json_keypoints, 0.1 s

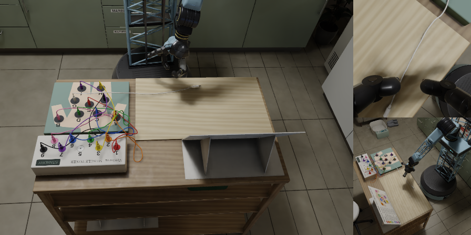R 665 -14 931, 14 -26 -96, -88 -47 0, 27, tips 0 -29 158, 30 124 157, 0 22 160, -30 125 157. Base. Camera 1691 -246 1970, -58 16 -80, 19 98 6
{"arm": {"points": [648.1, 16.8, 1045.4, 685.6, -2.9, 930.7, 644.1, -24.9, 930.5], "thumb": [0.0, -28.5, 157.5], "index": [30.3, 124.3, 157.1], "middle": [0.0, 21.7, 160.3], "ring": [-30.3, 124.6, 156.9]}, "base": [0.0, 0.0, 0.000]}

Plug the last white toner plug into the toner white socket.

{"arm": {"points": [654.0, 49.1, 1034.1, 685.5, 33.3, 917.4, 644.9, 17.2, 916.8], "thumb": [0.0, -25.9, 157.8], "index": [30.3, 122.8, 158.6], "middle": [0.0, 17.7, 158.3], "ring": [-30.3, 122.6, 158.3]}}
